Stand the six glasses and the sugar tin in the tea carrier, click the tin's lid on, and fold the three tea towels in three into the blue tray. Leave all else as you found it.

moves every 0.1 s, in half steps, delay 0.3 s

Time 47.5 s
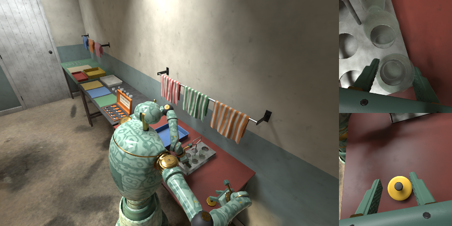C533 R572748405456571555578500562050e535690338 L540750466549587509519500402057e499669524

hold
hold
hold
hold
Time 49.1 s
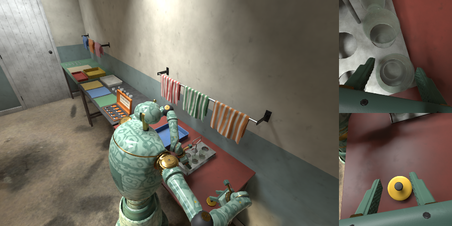C533 R572748405456571555578500562050e535690338 L540751466549587509519500402072e499669524

L485450521502498499503
L479458542500496500500
L474468562500494500500
L470478582500494500500
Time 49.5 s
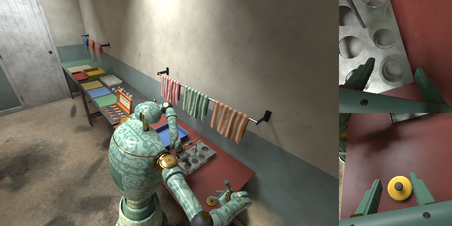C533 R572748405456571555578500562050e535690338 L539743467549587509519500402072e496664526

L465484594500492500504
L463486601501490502500
L463486601502490501500e436494579
L461488601502490501500
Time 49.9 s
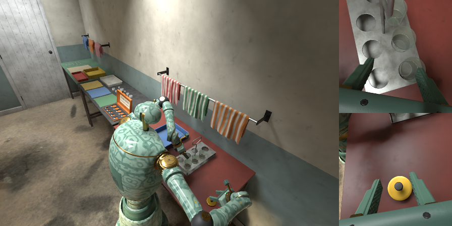C533 R572748405456571556578500562050e535690338 L534735479549586511522500402075e489657537

L461490601500490500500
L461492601500488500500
L461494601501488502500
L458498600501486502500
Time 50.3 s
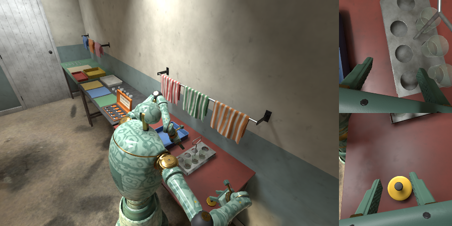C533 R572748405456571556578500562050e535690338 L526732500548586514528500404079e475655554

L457500600501484502500
L455500603502484501500
L457500600502484499500
L458500600502484499500
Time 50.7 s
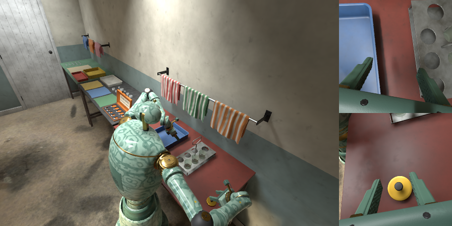C533 R572748405456571556578500562050e535690338 L518731522547586518536499407079e455658569

L457502600501484502500
L457502602501484502500
L457500602501484502500
L457500600502484501500
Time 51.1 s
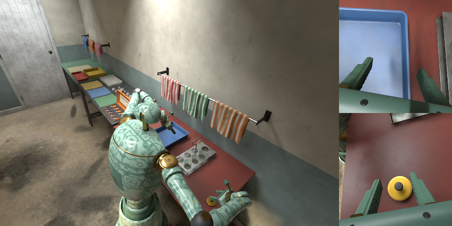C533 R572748405456571556578500562050e535690338 L510731543545586523546500411079e433663577

L457500600502484499500
L457502600500486500500
L457502600501486502500
L457500600501484502500
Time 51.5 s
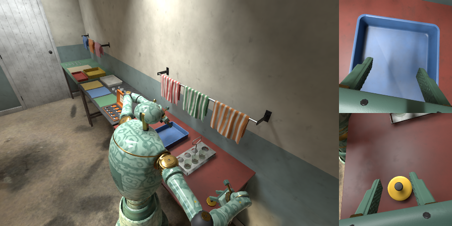C533 R572748405456571556578500562050e535690338 L501731564542586528556500417079e413671579

L458500600502484499500
L457500600502484499500
L457500600501484502500
L458502600501484502500
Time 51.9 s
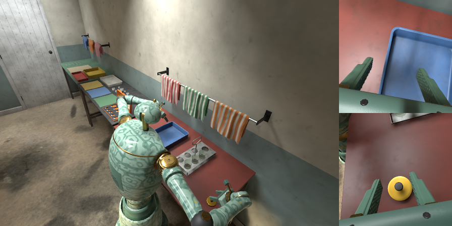C533 R572748405456571555578500562050e535690338 L492731586539587532564500423079e399679576

L460504599502484499500
L460508599502484499500
L462512599502482499500e506494505
L465514600502482499500
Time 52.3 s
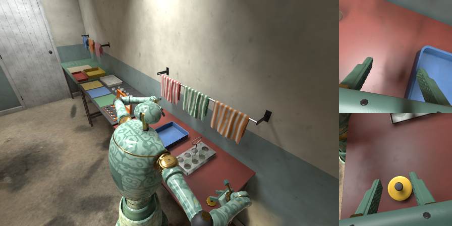C533 R572748405456571555578500562050e535690338 L483731607535587536572500431079e393682574

L467514601502482499500
L465518600501482502500
L467518599502482501500
L470514590502484499500
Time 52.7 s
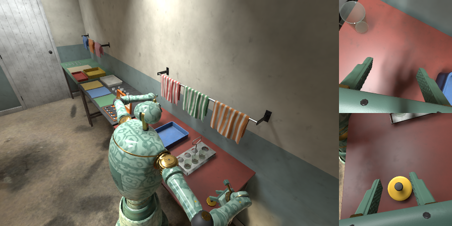C533 R572748405456571555578500562050e536689338 L475733628531586540580499440079e393682574

L474510574502486499500
L482506553502490499500e530496510
L489504534502494501500e523494506
L497500518e516496506
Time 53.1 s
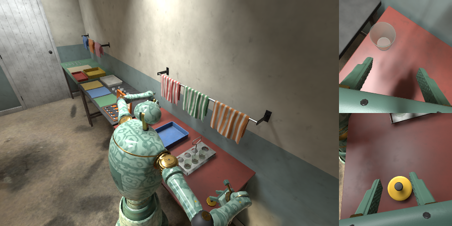C533 R572748405456571555578500562050e536689338 L468738649525587543587499450079e401682577

hold
hold
hold
L501504504
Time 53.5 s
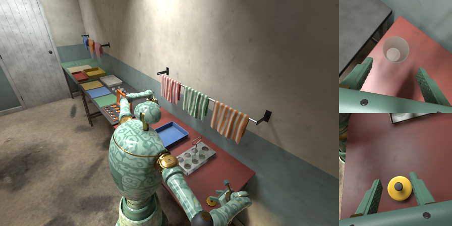C533 R572748405456571555578500562050e535690338 L465739657523587545589500455079e405681579

L505510509500500500497
L507520517
L511528524500498500500
L513534530
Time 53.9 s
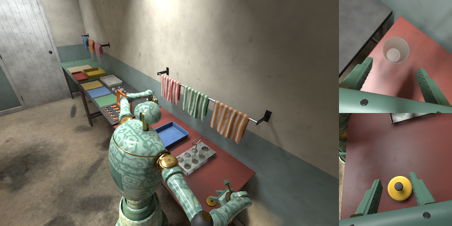C533 R572748405456571555578500562050e535690338 L466739658522586545589500455079e406681579

L513536531
L513530530
L509524524
L506516515
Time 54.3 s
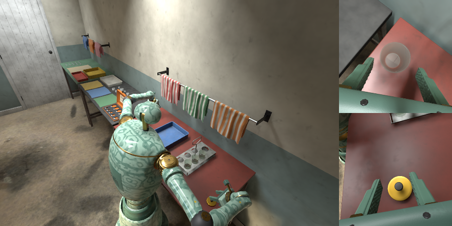C533 R572748405456571555578500562050e535690338 L468745662522587545590500455076e414684581

L503508510
L501502504
hold
hold
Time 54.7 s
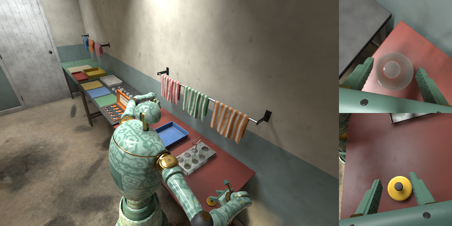C533 R572748405456571555578500562050e535690338 L470751667522587545590500456076e422688582

hold
L500498500499500498496
hold
L498500501500500500496
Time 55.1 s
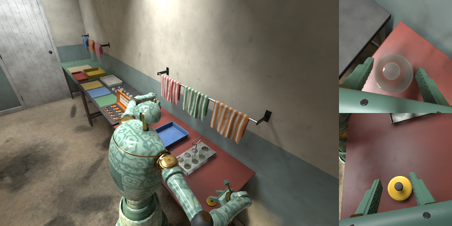C533 R572748405456571555578500562050e535690338 L471751668522587545590500456076e423688582

L498500499500500500496
L499498498500500500496
L500498500500500500496
L500498500500500500496
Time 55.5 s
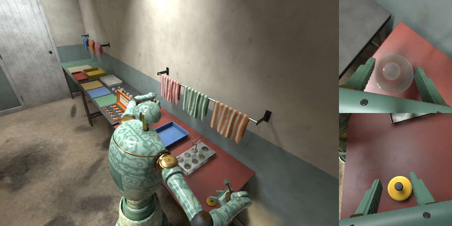C533 R572748405456571555578500562050e535690338 L470751668522587545590500456068e423689582

L500500500500500500496
L500498500500500500496
L499500498500500500496
L499500498500500500496
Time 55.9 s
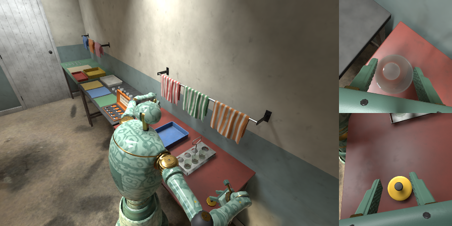C533 R572748405456571555578500562050e535690338 L471751668523587545590500456060e423689582

hold
L500500500500500500496
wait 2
L499492496
L497486490
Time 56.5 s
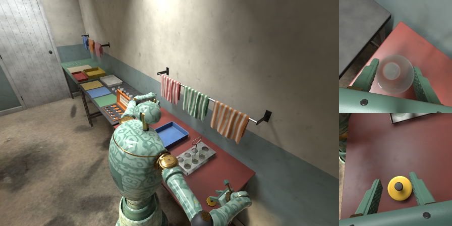C533 R572748405456571555578500562050e535690338 L471751668522587545590500456058e423689582

L493472483
L491462476
L495454462500506500500
L504454449500512500500e445472491
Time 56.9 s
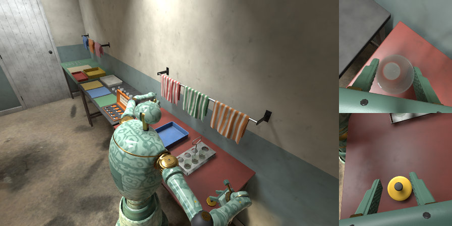C533 R572748405456571555578500562050e535690338 L470749667522587545590500456058e422688581

L514460435500518500500e444478487
L526468424498526501500e450488487
L533474415498532499500e455496488
L538478410498536499500
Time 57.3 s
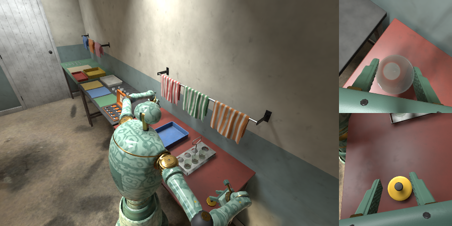C533 R572748405456571555578500562050e535690338 L470740658525586544587500451058e411682580

L541480405498538501500
L541480405498538501500
L541480405498538501500
L541478405498538499500
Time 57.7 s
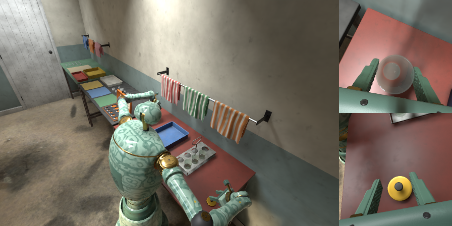C533 R572748405456571555578500562050e535690338 L477735640534586537573500432058e401681577

L539478405498538499500
L539478405500540500500
L541482405500540500500e505490503
L543484406498538501500e512486505
